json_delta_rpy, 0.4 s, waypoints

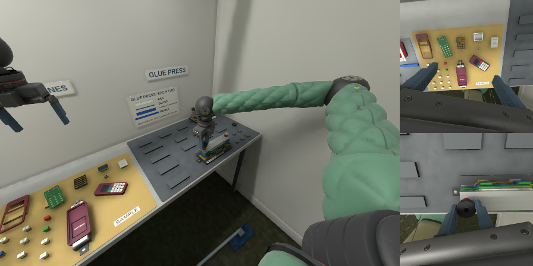R 617 -252 106, 0 0 -100, 50 -87 0, 34. L 677 299 322, 0 0 -100, 0 -100 0, 110. Base. Camera 143 -33 553, 75 -31 -59, -38 -92 0

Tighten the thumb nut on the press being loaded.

{"right": {"position": {"x": -0.2, "y": -0.4, "z": -0.4}, "rotation": {"roll": 0.0, "pitch": 0.0, "yaw": -50.6}, "grip": 0.25}, "left": {"position": {"x": -0.1, "y": 0.0, "z": -0.2}, "rotation": {"roll": 0.0, "pitch": 0.1, "yaw": 0.0}}}
